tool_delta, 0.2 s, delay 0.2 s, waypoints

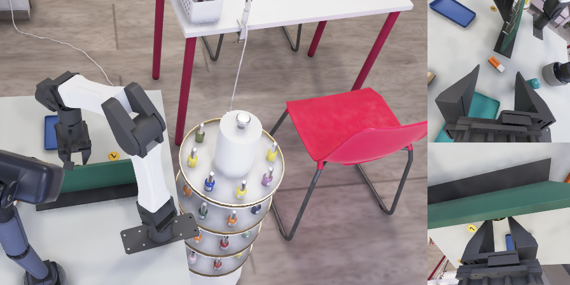R -210 1182 767, 3 99 -10, -97 0 -26, 31. L -431 1145 688, 79 56 24, 40 -18 -90, 75. Camera 2046, 10 80 60, 99 -13 0

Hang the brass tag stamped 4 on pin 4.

R494500500501500501497 L500500500
